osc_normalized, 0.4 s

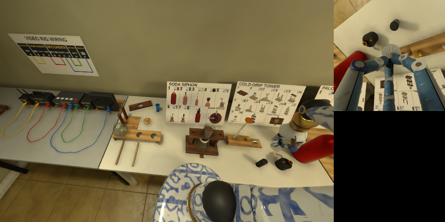R 337 -370 1027, -1 -20 -98, 84 54 -12, 8, tips 0 -10 145, 11 6 146, -11 5 146. Base. Camera 16 158 1602, 63 6 -77, 10 -100 0

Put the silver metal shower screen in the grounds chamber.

[0.033, 0.585, 0.192, -0.001, 0.000, 0.050, 1.00, 0.000, 0.000, 0.000, -0.001, 0.006, -0.006, 0.007, 0.008, -0.006, 0.000, 0.000, 0.000]
